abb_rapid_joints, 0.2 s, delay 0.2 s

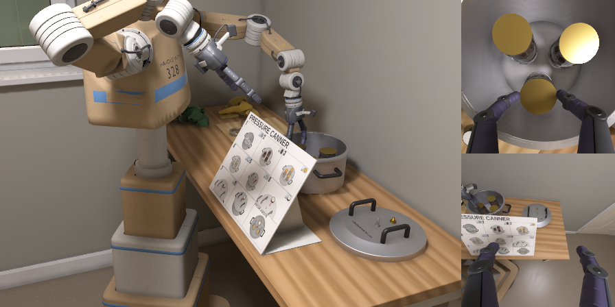R joints 18 108 24 141 -64 19 -142, 345 -339 466, 62 26 -74, 47 -88 8, 126, tips 0 -74 146, 0 74 147. L joints 86 22 -111 75 -59 -3 -152, 480 205 114, 16 -8 -98, -45 -89 0, 59, tips 0 38 146, 0 -37 147. Torso joints 646. Base. Camera 478 -1450 801, -13 91 -40, 99 15 1
T_ROB_R: MoveAbsJ [18.4,108.1,24.1,140.6,-64.2,19.1,-142.3], vmax, fine, tool0;
T_ROB_R: g_MoveTo 126.1;
T_ROB_R: Set_thumb [0.0,-74.4,146.1];
T_ROB_R: Set_index [0.0,73.6,146.7];
T_ROB_L: MoveAbsJ [86.2,21.8,-110.6,75.2,-58.7,-2.8,-152.2], vmax, fine, tool0;
T_ROB_L: g_MoveTo 58.8;
T_ROB_L: Set_thumb [0.0,38.2,146.1];
T_ROB_L: Set_index [0.0,-37.2,146.5];
Set_torso [645.8];
Set_base [0.0,0.0,0.0];

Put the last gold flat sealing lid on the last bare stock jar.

T_ROB_R: MoveAbsJ [18.3,108.1,24.1,140.6,-64.1,19.1,-142.3], vmax, fine, tool0;
T_ROB_L: MoveAbsJ [85.8,21.8,-110.7,74.8,-58.2,-3.1,-152.5], vmax, fine, tool0;
T_ROB_L: g_MoveTo 50.5;
T_ROB_L: Set_thumb [0.0,35.0,145.3];
T_ROB_L: Set_index [0.0,-33.0,146.4];
